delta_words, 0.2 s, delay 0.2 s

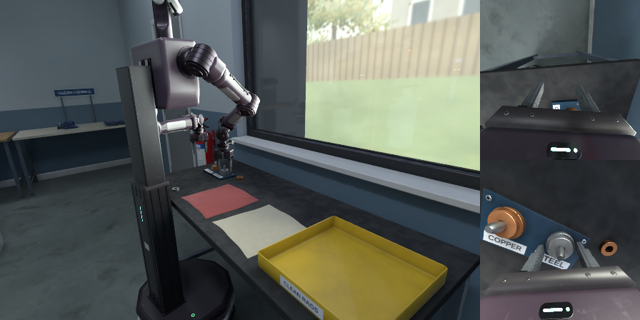R -115 488 1471, 0 100 0, 90 0 -44, 64. L -282 423 1677, 0 100 0, 92 0 40, 64. Base. Camera 526, -1 28 96, 100 5 0

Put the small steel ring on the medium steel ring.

R left 1 up 41 L right 0 tipaway 0 B500500500
